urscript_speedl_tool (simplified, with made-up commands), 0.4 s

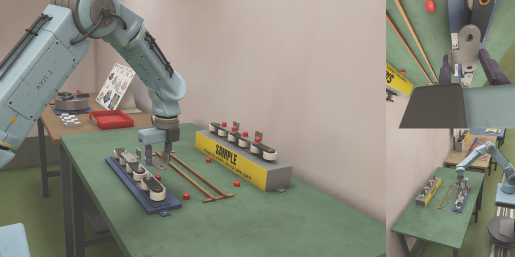R -59 351 915, 1 100 0, -80 1 -60, 47. Base. Camera 454, 1 28 96, 100 -5 0

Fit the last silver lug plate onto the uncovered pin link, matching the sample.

speedl(in_tool([-0.058, 0.042, 0.029, -0.01, 0.00, 0.30]), a=5)
rq_move(121)
set_base([0.000, 0.000, 0.000])
